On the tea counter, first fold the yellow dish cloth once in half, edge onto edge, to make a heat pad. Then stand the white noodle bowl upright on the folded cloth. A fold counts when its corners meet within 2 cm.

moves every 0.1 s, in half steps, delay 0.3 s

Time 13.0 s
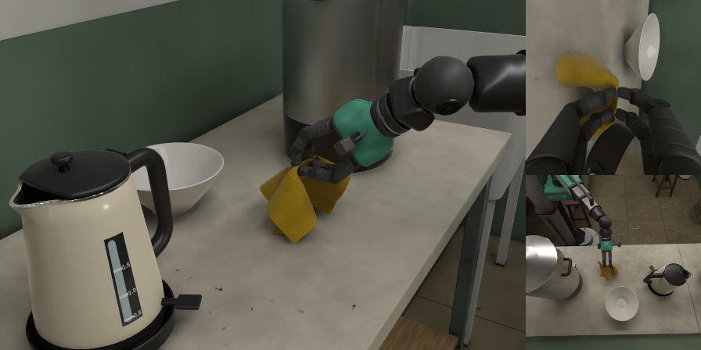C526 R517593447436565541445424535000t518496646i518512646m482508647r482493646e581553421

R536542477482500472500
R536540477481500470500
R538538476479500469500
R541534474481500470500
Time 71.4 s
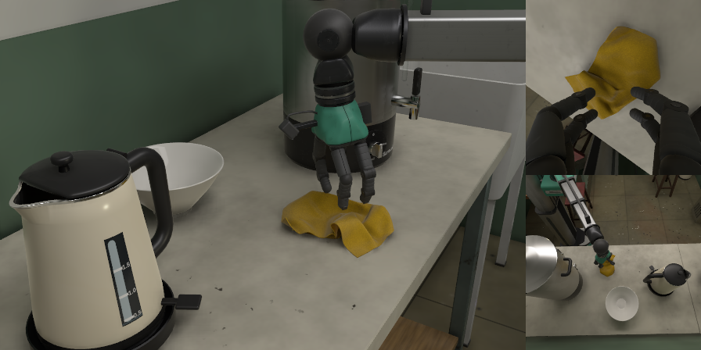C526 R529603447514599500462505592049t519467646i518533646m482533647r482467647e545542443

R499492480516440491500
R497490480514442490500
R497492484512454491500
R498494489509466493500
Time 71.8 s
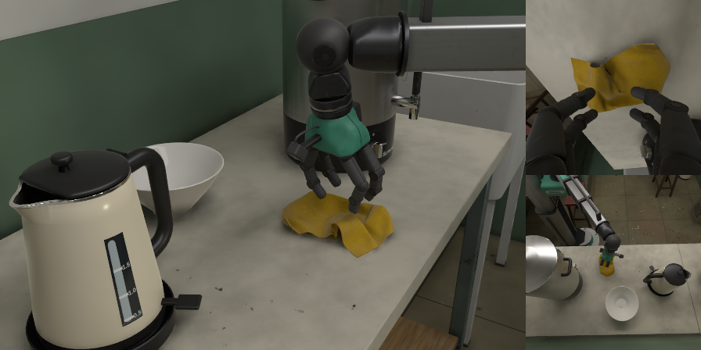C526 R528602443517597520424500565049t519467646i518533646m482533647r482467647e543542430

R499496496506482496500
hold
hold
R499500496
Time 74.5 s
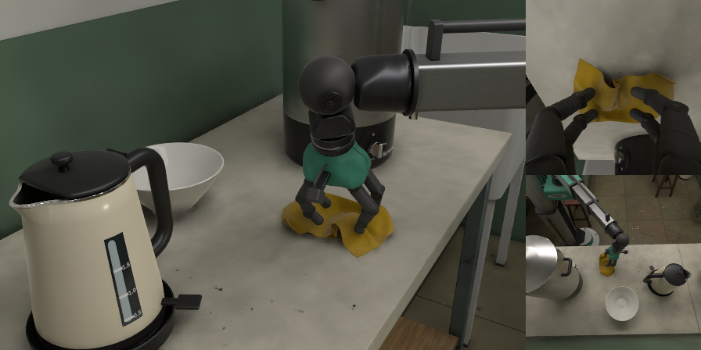C526 R527609439515594531410500543049t519467646i518533646m482533647r482467647e542552420

R500510500
R500510500
R500508500
R500508500
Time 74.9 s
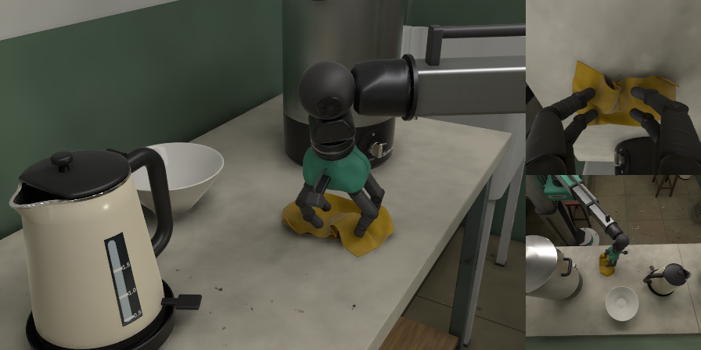C526 R527611439515594531410500543049t519467646i518533646m482533647r482467647e542554420

R500508500
R500508500
R500500500i500500501
Rt500499501
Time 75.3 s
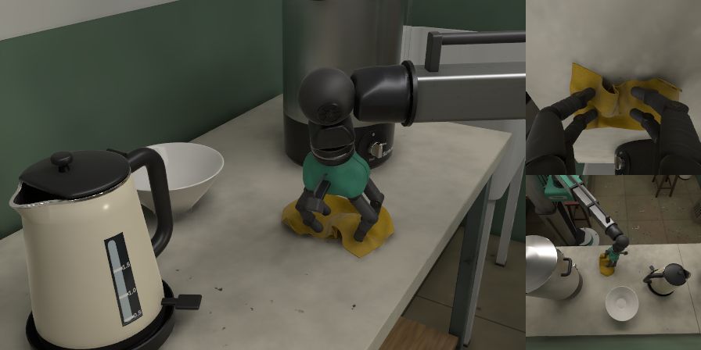C526 R527613439515594531410500543049t519467646i518533646m482533647r482467647e542556420

hold
Rt500499501i500500502
hold
R500502500500500500500t500499501
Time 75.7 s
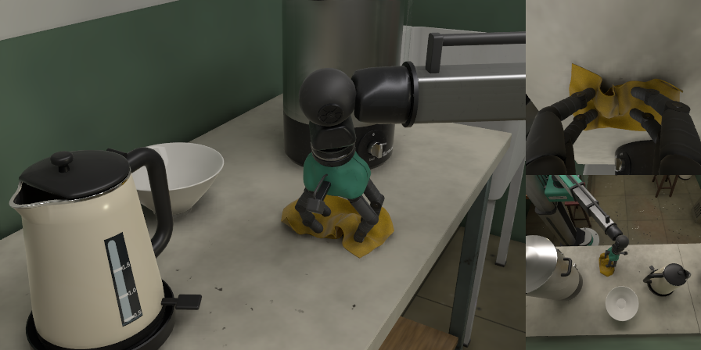C526 R527613439515594531410500543050t518467646i518533646m482533647r482467647e543555421

hold
hold
Ri500500501
Rt501495501i500503501m500503500r500497500
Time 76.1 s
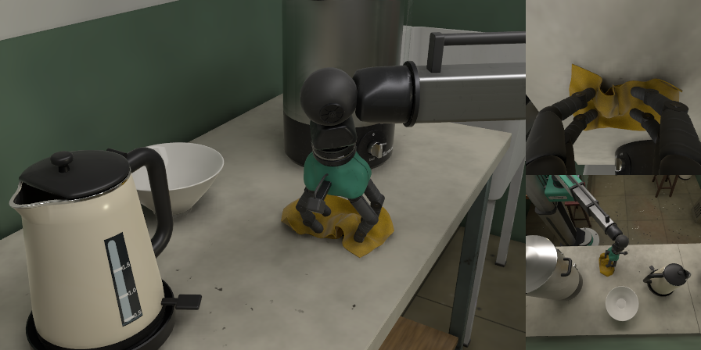C526 R527613439514594530410499544049t518468647i518533647m482533647r482467647e543555421

Rt501485501i500513501m500512500r500488500
Rt501473499i500525500m500520500r500480500
Rt501465498i500538498m500525500r500475500
R497502501t501466495i500539496m500519500r500481500
Rt500476494i500534494
Rt500487496i500519494
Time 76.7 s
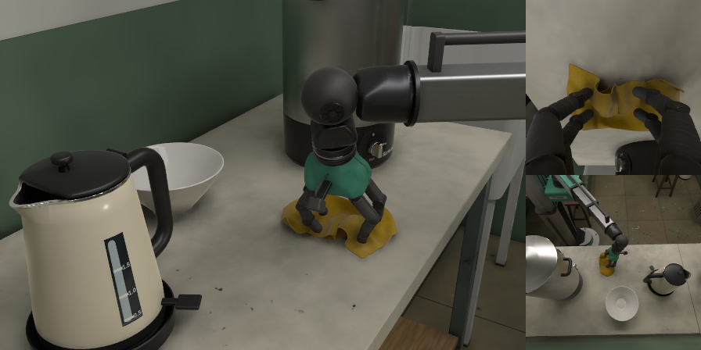C526 R527613439514594530410499544076t519451647i518542647m482547647r482453647e543555421

Rt499506503i500501500
Rt499515505i500487504
Rt500515505i500483505
Rt500508502
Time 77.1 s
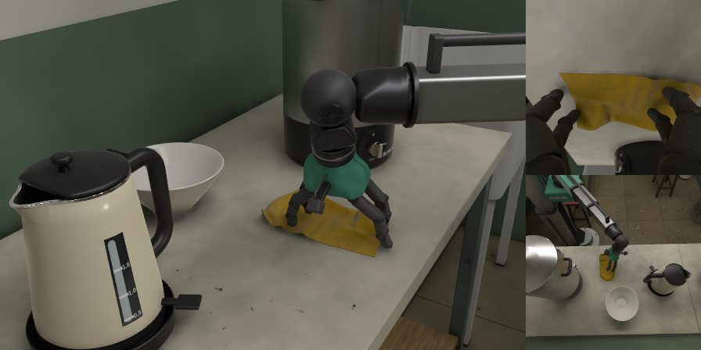C526 R527613439514594531410499543126t519421641i518580642m482561647r482439647e543555421

Rt500504502i500491503m500494501r500506501
Rt500510502i500484504m500483502r500516502
Rt500518502i500474503m500473501r500527501
Rt500516501i500476502m500479500r500521500
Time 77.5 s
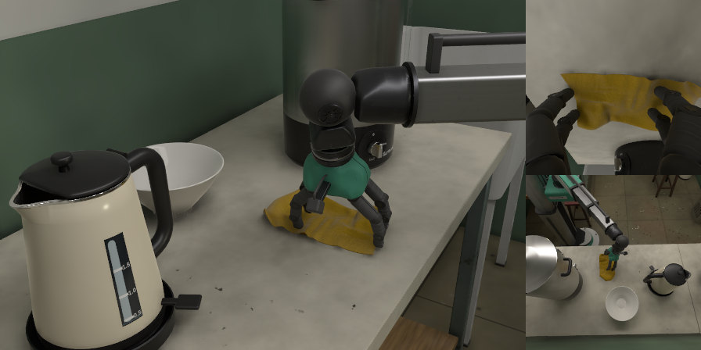C526 R527613439514594531410500543112t518437647i518564646m482561647r482439647e543555421

Rt500511500i500483501m500491499r500509499
Rt500511499i500487499m500498498r500502498
Ri500489499m500501499r500499499
Rt501509499i500489499m500500499r500500499
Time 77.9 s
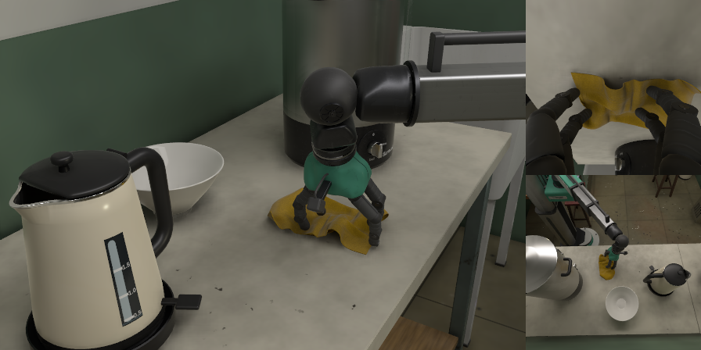C526 R527613439514594531410499543090t518446648i518553648m482537648r482463648e543555420

Rt501508499
hold
hold
Rt500504500
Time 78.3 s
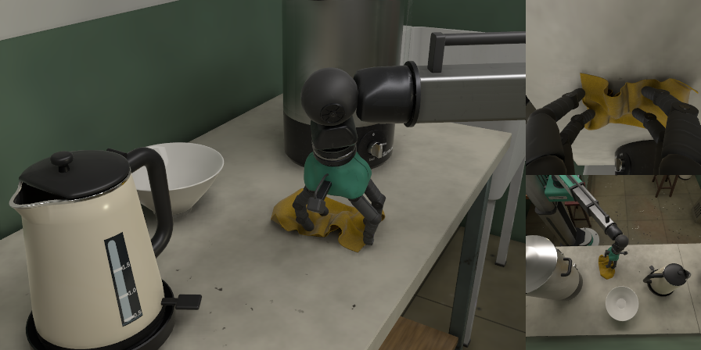C526 R527613439514594531410499543077t518454647i518547646m482537647r482463647e543555421

hold
R500498500
R500488500t500502500e496488499
R500472500e496472499
R500458500t500501500m500499500r500501500e496460499
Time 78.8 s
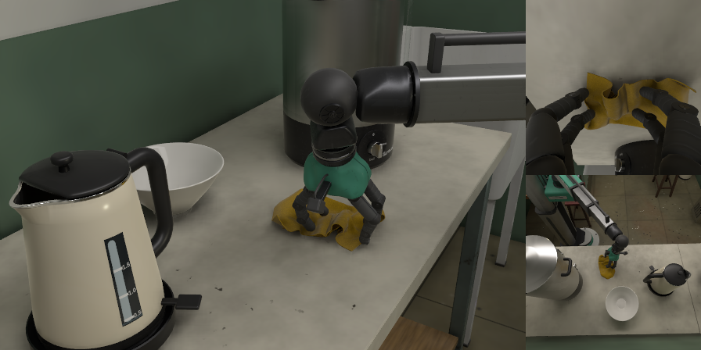C526 R527613439514594531410499543070t518459646i518545646m482536647r482463647e543555421

R500454500t500492500i500506500m500511500r500489500e498456499
R500462500t500484500i500515500m500520500r500481500e500462500
R500478500t500480500i500520500m500524500r500476500e500478500
Rt500485500
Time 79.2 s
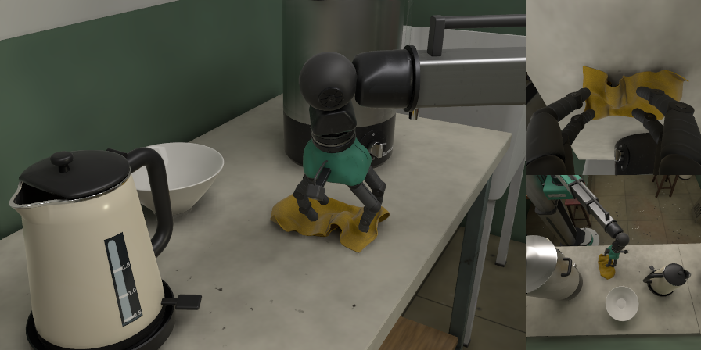C526 R527605439514594531410500543067t518459646i518542647m482538647r482462647e543548420

hold
hold
hold
R500502500497500501500t500502500
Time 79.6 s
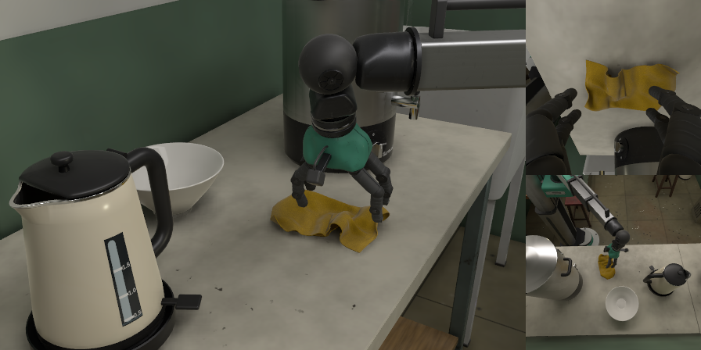C526 R527603439514594531410500543107t518438647i518561647m482561647r482439647e543545420

R494508498489502507500t500508500i500492500m500491500r500508500
R489516494476504513500t500509500i500489500m500489500r500511500
R482518491466506518500t500510500m500490500r500511500
R478514490458508521500t500505501i500492501m500492501r500507501
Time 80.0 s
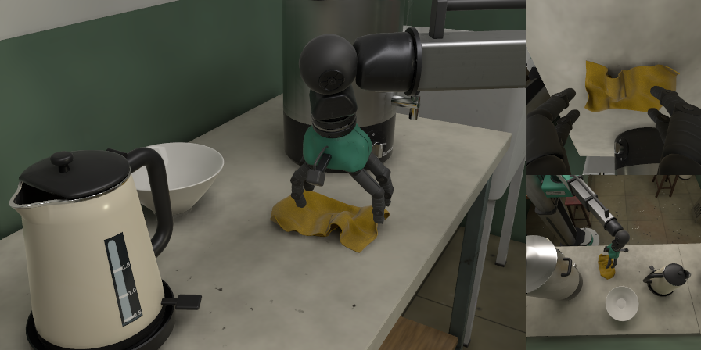C526 R526603439513595527410499544104t518440647i518560647m482560647r482439647e543545422

R479506488455508524500t500496500i500498500m500498500r500501500
R481496489455508524500t500498500r500501500
R484490492463506521500t500502499r500500499
R487490495473504516500t500507500i500492500m500492500r500508500
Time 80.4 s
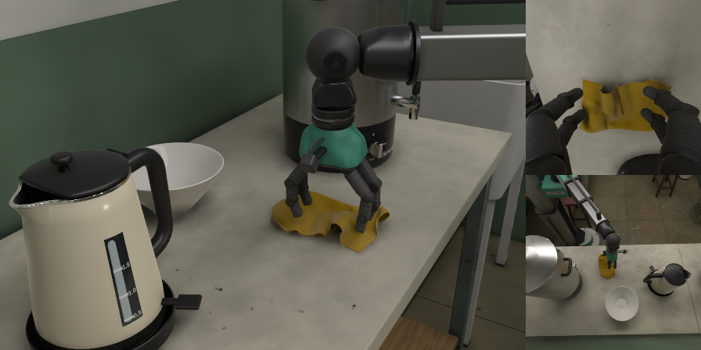C526 R521606436498600498413500549085t518448647i518549647m482549647r482450647e547545435

R492494497487504508500t500516499i500478498m500478498r500521498
Rt500501500i500501500m500502500r500499500
hold
Ri500513500m500513500
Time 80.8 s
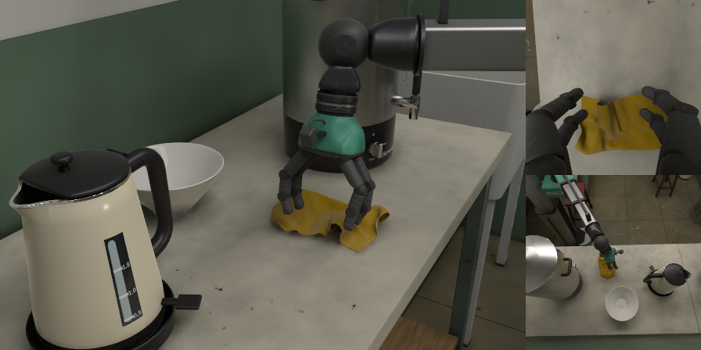C526 R518604434487597478415500552072t518454647i518542647m482542647r482458647e551545444

Rt500497500
R501500498500498500500
R501498498500494500500
R499500497500492500500r500499500
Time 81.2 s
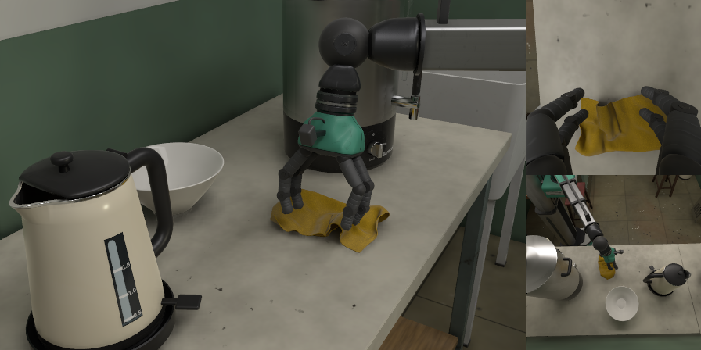C526 R518604434487597478415500553083t518451647i518549647m482549647r482451647e551545444

R499500497500494500500
R499500497500496500500
hold
hold
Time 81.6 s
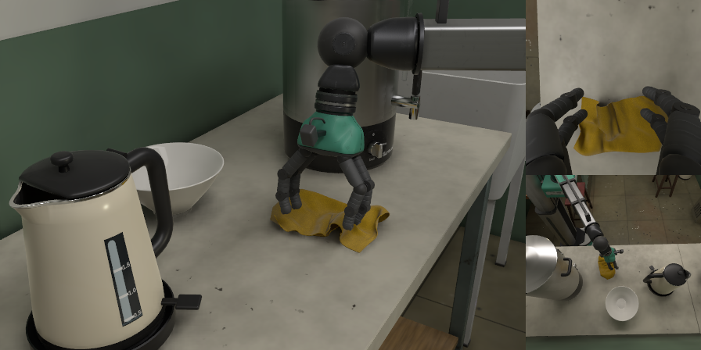C526 R518604433487597477413500549084t518450647i518550647m482550647r482451647e551545444

hold
R500504500
R500514500e500514500
R500526500e500526500
R500528500e500526500
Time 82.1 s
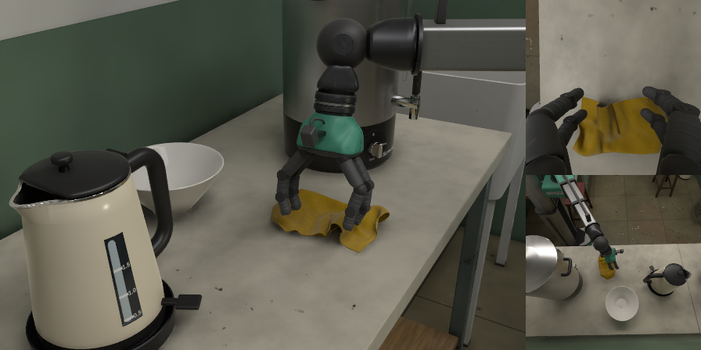C526 R518605433488597477412500548084t518450647i518550647m482550647r482450647e550545444

R500516500
hold
hold
hold
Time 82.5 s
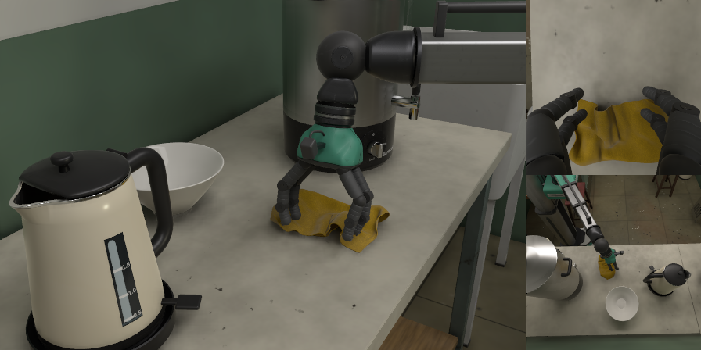C526 R518609433488597477412500548084t518450647i518550647m482550647r482450647e550550444

hold
R500502500
R500506500
R500508500
R500508500
R500508500
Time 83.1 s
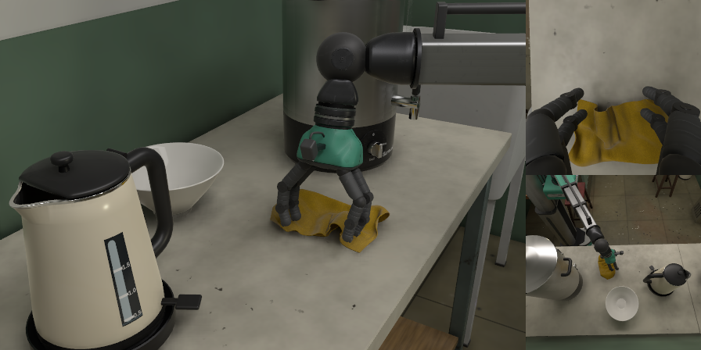C526 R518610433488597477412500548084t518450647i518550647m482550647r482450647e550550444

R500508500
R500508500
R500508500
R500510500
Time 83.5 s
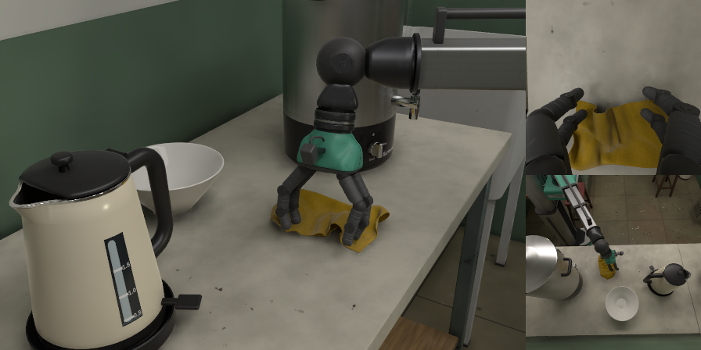C526 R518611433488597477412500548084t518450647i518550647m482550647r482450647e550552444

R500510500
R500508500
R498500499
hold
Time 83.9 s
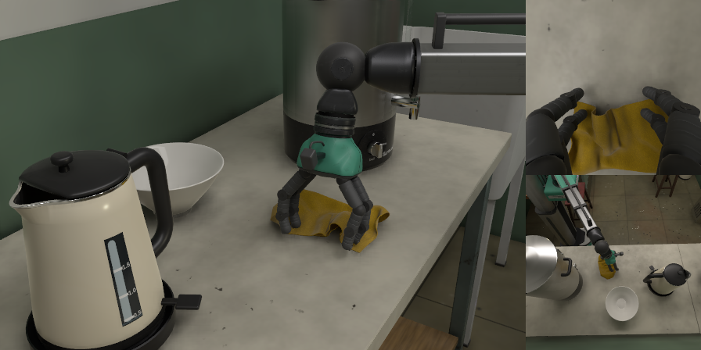C526 R518613433487597477412500548084t518450647i518550647m482550646r482450647e550554444

hold
R500500500m500500501
Rm500499501
hold
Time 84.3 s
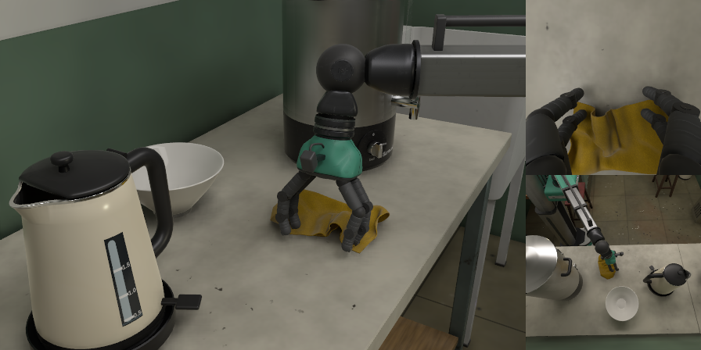C526 R518613433487597478412500548084t518450647i518550647m482550646r482450647e550554444

Rm500499502
R500502500501498498500
hold
R498502499499500497500
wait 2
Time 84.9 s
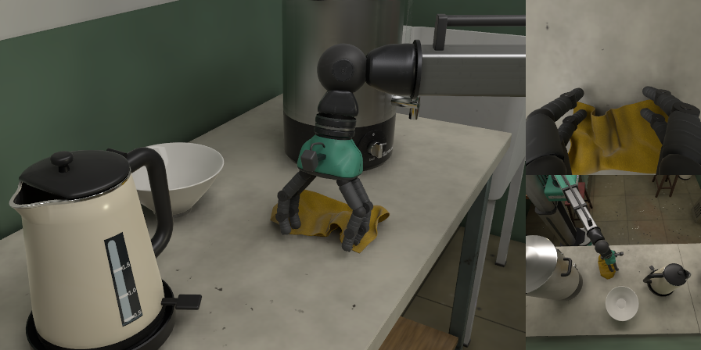C526 R518613433487597479412499547084t518450647i518550647m482550647r482450647e550554443

R498502499500500500500
Rm500499500
hold
hold
Rt500496500i500503500m500503500r500497500
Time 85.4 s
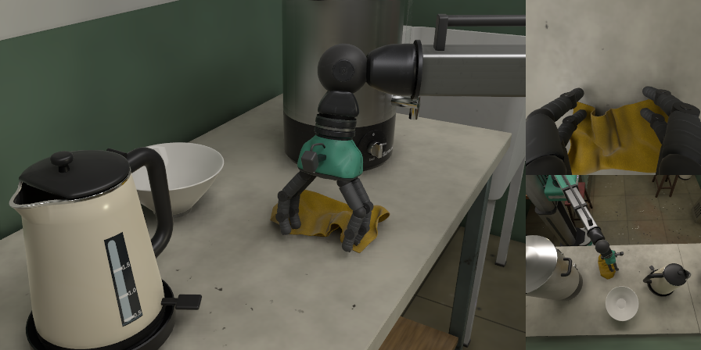C526 R518613433487597480412498548084t518450647i518550647m482550647r482450646e551554443

R500500500496500499500t500488500i500512500m500513500r500487500
Rt500484500i500519500m500524499r500476499
Rm500525498r500476498
Rt500491500m500519497r500490499
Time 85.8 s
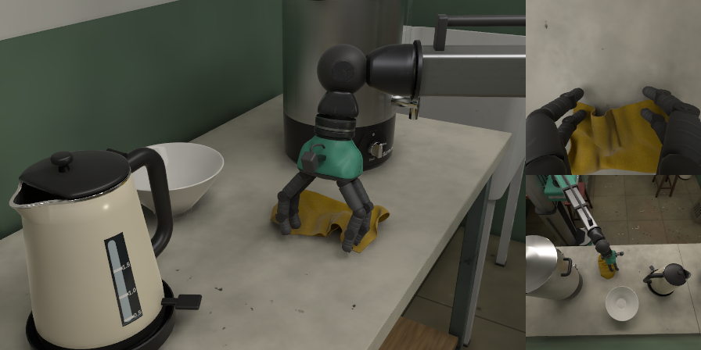C526 R518613433487597479412499548087t518448647i518551647m482550646r482449646e550554443

Rt500495500r500501501
Rm500500501r500505501
Rt500500499m500492502r500504501
Rt500501500m500491502
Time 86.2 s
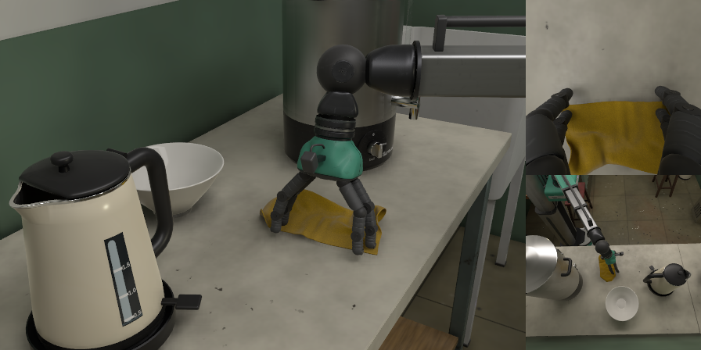C526 R518614433488597478412500548121t518432647i518569647m482577644r482426645e550554443

Rm500493501
Rm500496501
Rm500497501
Rm500497501
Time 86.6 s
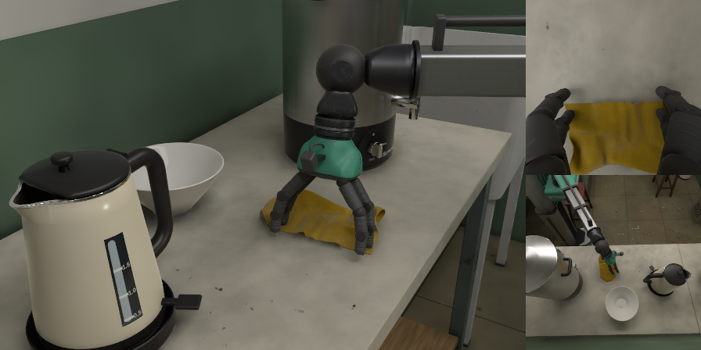C526 R518613433488597478412500548122t518431646i518569647m482572646r482431647e550554444

hold
Rm500497501
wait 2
R499494502490500505500
R501488504480500508500
R497484508480500510500
R490486509484500509500m500501500
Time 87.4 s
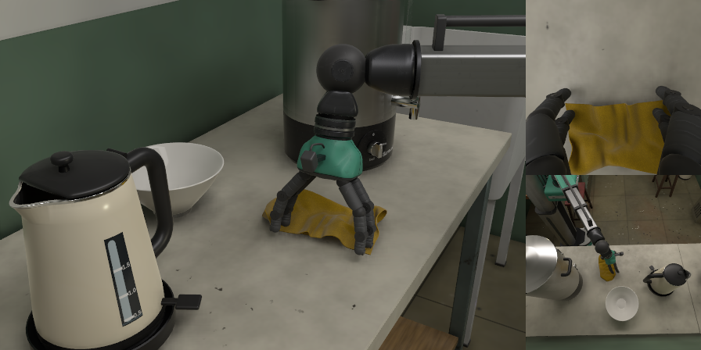C526 R518613433486596475412500548122t518431647i518569647m482568647r482431647e551554445

R485494507492500504500
R482504508503500497500
R486512503513500492500
R492514499518500492500
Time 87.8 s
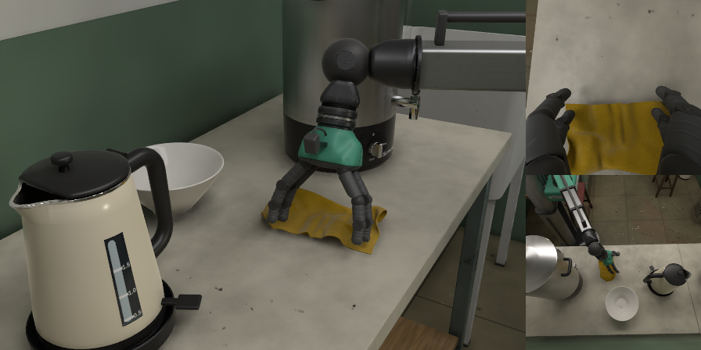C526 R516610434481592465412500548122t518431647i518569647m482568647r482431647e552554452

R497512497516500491500
R499508497513500494500
R498504499508500496500
R500502500505500498500
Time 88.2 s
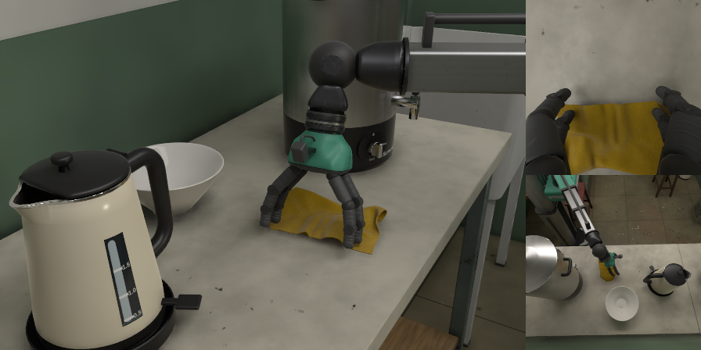C526 R514613435487596475412501548122t518431647i518569647m482569647r482431647e547554447

R500502500
hold
Rm500499500
hold
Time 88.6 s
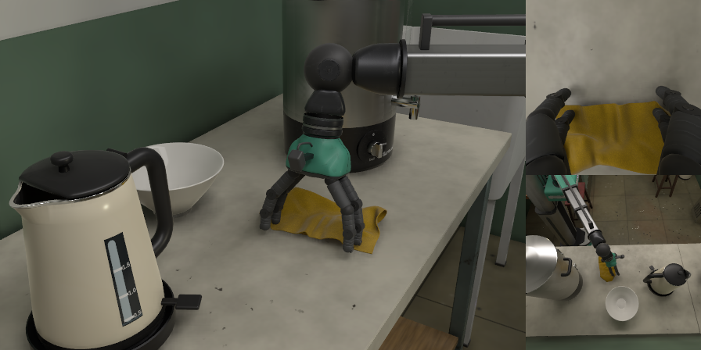C526 R514614435488597480412499548122t518431647i518569647m482569647r482431647e546554444

hold
Rm500499500
R500502500
hold
hold
R498502499m500498501r500501500
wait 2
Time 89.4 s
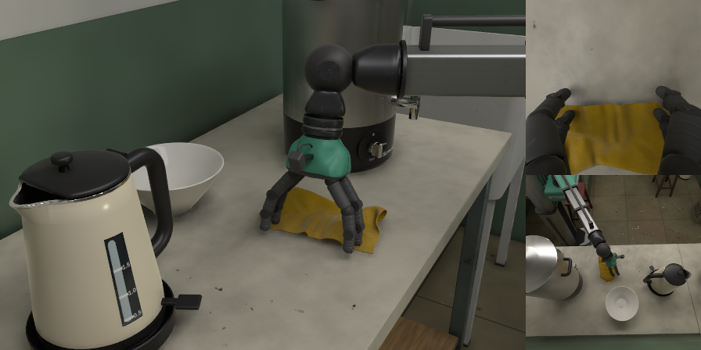C526 R514614435489597480412500548122t518431647i518569647m482570646r482431646e546554444

R496500499499510497500m500497501
R495500496499520497500r500501501
R494502494498528499500
R494502494498534499500m500496502
R494500494498538499500
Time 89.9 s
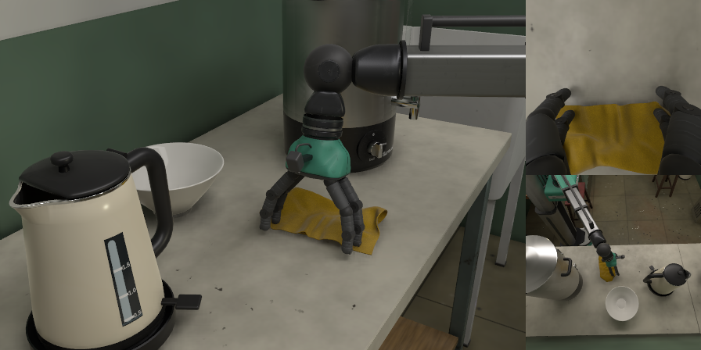C526 R513614434488597481416500554122t518431647i518569647m482570646r482431646e546554443

R494500492498540499500
R497500490498540499500m500494502r500503501
R499502491498538499500m500493502
R499502491498538499500r500503501
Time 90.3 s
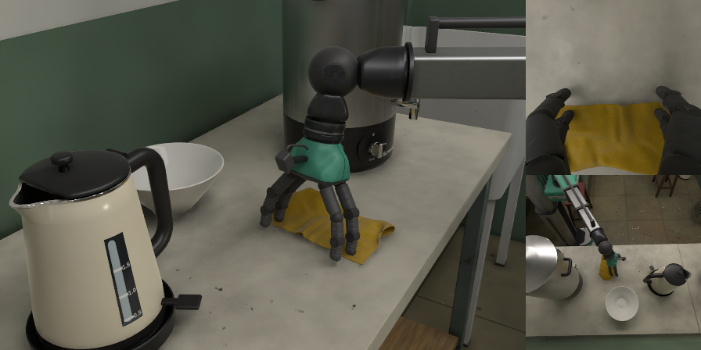C526 R512614433483597484433500574122t518431647i518569647m482572646r482430646e548554440

R500500489498538499500m500492503
R500500489498538499500
R501502490498540499500m500491503
R502502488498540499500
